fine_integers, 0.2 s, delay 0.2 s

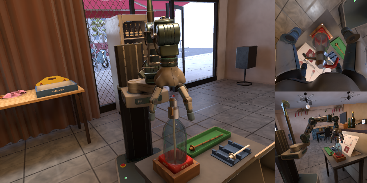R 658 -3 276, 0 -1 -100, -40 92 0, 159, tips 0 -89 157, 89 0 158, 0 90 158, -91 0 157. Camera 1227 -228 523, -95 18 -27, 21 97 -9
65814,-264,27620,6365,-30742,77,15945,0,-8894,15745,8944,0,15752,0,8952,15754,-9106,0,15741

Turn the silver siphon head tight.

66167,625,27409,6369,-30808,83,15926,0,-8856,15774,8892,0,15737,0,8899,15738,-9117,0,15762
